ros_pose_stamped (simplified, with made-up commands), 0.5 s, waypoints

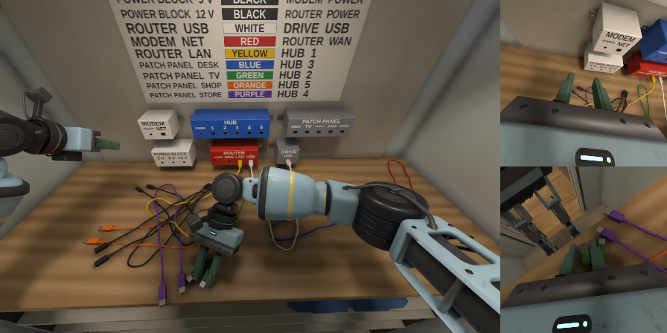R 335 104 27, -66 28 -70, 39 92 0, 23. L 589 385 215, 76 -9 -65, -9 -100 3, 34. Base. Head 0 40. Camera 185 0 481, 76 0 -64, 0 -100 0
right_pose: {position: {x: 0.3353, y: 0.1040, z: 0.0272}, orientation: {x: -0.184, y: -0.904, z: -0.078, w: 0.378}}
right_gripper: {position: 0.0228}
left_pose: {position: {x: 0.5889, y: 0.3846, z: 0.2145}, orientation: {x: 0.907, y: -0.032, z: 0.420, w: 0.032}}
left_gripper: {position: 0.0340}
base: {forward: 0.0000, left: 0.0000, turn_left: 0.000}
head: {pan: 0.000, tilt: 0.701}

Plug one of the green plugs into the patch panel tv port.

right_pose: {position: {x: 0.3305, y: 0.1053, z: 0.0141}, orientation: {x: -0.184, y: -0.904, z: -0.078, w: 0.378}}
left_pose: {position: {x: 0.5889, y: 0.3847, z: 0.2146}, orientation: {x: 0.907, y: -0.032, z: 0.420, w: 0.032}}
